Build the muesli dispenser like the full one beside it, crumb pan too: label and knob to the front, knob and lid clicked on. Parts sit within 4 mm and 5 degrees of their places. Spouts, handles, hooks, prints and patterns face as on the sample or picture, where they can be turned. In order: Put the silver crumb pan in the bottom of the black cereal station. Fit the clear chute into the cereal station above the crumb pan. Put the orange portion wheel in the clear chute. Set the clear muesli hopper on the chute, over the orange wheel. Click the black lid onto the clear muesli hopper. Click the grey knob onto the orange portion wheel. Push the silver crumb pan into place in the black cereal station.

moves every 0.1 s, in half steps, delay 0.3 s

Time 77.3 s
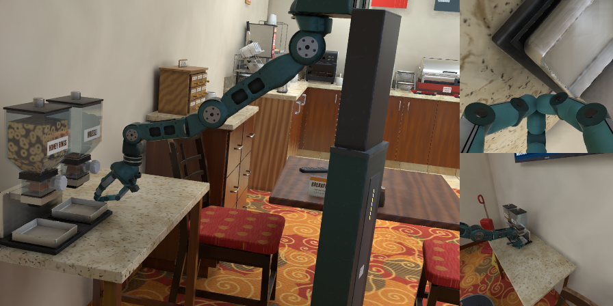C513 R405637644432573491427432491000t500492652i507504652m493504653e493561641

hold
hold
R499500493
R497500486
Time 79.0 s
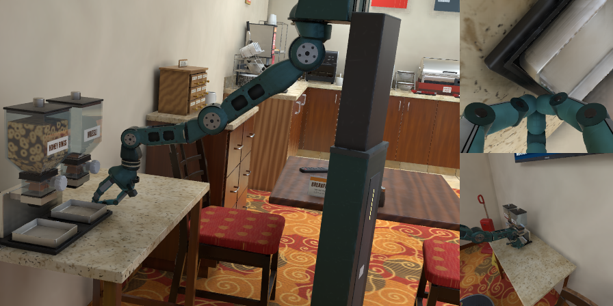C513 R405637642433573491427432491000t500492652i507504652m493504653e495565639

R524472515
R514486508
hold
R500500500
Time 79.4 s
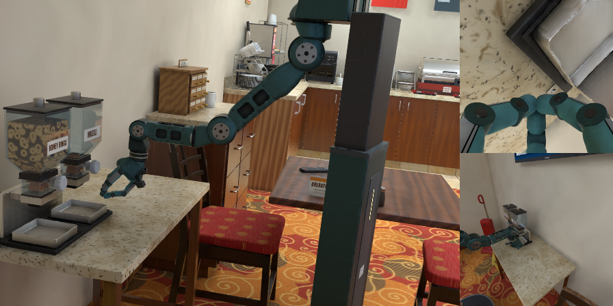C513 R411630647432573491427432491000t500492652i507504652m493504653e502572641

hold
R503496499i496498498
R513486499501500503500t500493500i505503500m495503500
R527474499500500504500t500474502i520512502m477513502
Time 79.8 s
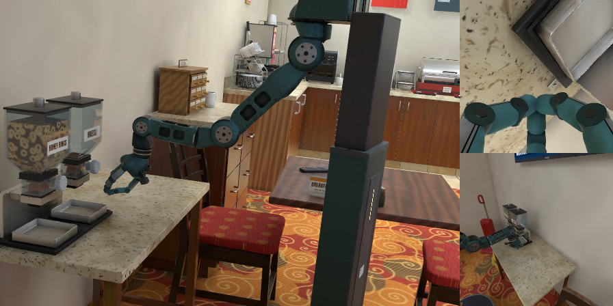C513 R412629648432573491427432491000t500492652i507504652m493504653e503572641

R544460499499500508500t500465501i530517501m467519501
R555450500498500510500t500470499i526515500m472516499
R561444500499498513500m484509498
R558444501499498513500t500494499i507504499
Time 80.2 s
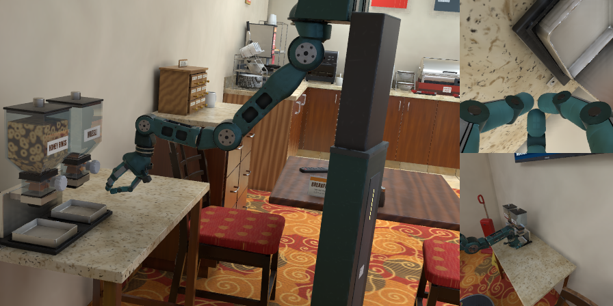C513 R415625647431572491429430491029t500475654i518510653m481511654e509577641

R548454499498500510500t500499500m498501500
R536466498498500505500
R520482500t500501500m501500500
R506492501
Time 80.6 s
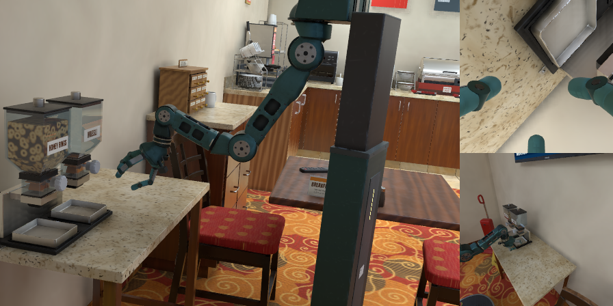C513 R428612647425565490435424491076t500453652i539522652m459524653e521584640

R500500500500500500500t500501500
Rt500501500m501499500
hold
hold
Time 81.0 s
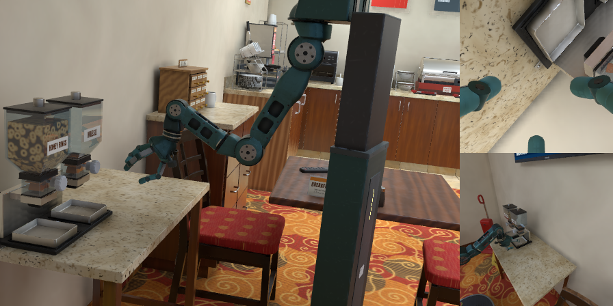C513 R431610647424564490436424492076t500453652i539523652m460523653e523585640

hold
hold
hold
hold
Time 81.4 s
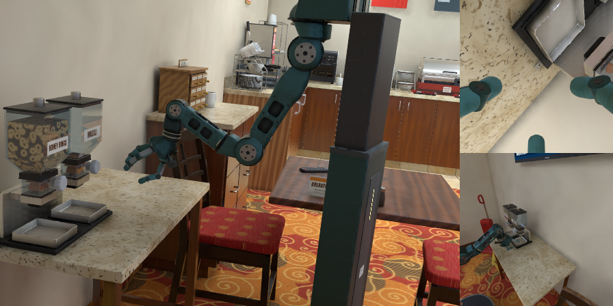C513 R431610647424564490436423492075t500454652i539523652m460523653e523585640

hold
hold
hold
hold
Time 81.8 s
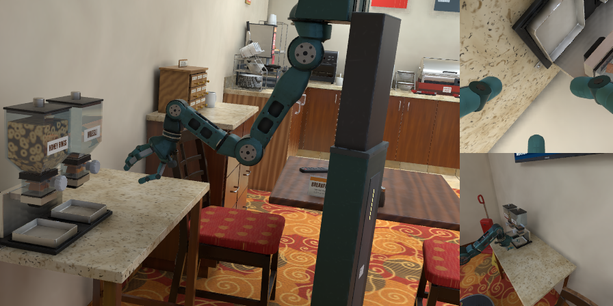C513 R431610647424564490436423492075t500454652i539523652m460523653e523585640

done
